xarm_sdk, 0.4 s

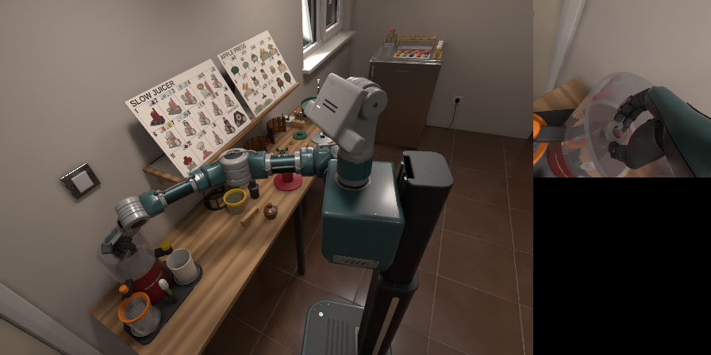R 720 139 971, 0 1 -100, 100 0 0, 27, tips 15 25 124, 24 67 125, 6 66 125, -10 43 56, -22 41 51. Base. Camera 82 503 1661, 26 -73 -63, -96 -25 -12
arm.set_servo_cartesian([720.2, 139.0, 971.4, -179.9, -0.3, 90.2])
arm.set_gripper_position(238)
arm.move_thumb(14.5, 25.0, 124.1)
arm.move_index(23.6, 67.5, 125.3)
arm.move_middle(6.4, 66.2, 125.2)
arm.move_ring(-10.1, 42.5, 56.1)
arm.move_little(-21.8, 41.4, 51.2)
base.move(0.0, 0.0, 0.0)

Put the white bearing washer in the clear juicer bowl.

arm.set_servo_cartesian([719.4, 138.8, 961.1, -179.9, -0.3, 90.2])
arm.set_gripper_position(109)
arm.move_thumb(16.5, 38.1, 121.0)
arm.move_index(22.6, 60.0, 123.8)
arm.move_middle(5.9, 61.3, 123.1)
arm.move_ring(-10.6, 42.1, 56.5)
arm.move_little(-21.1, 40.6, 51.9)
base.move(0.1, 0.0, 0.0)
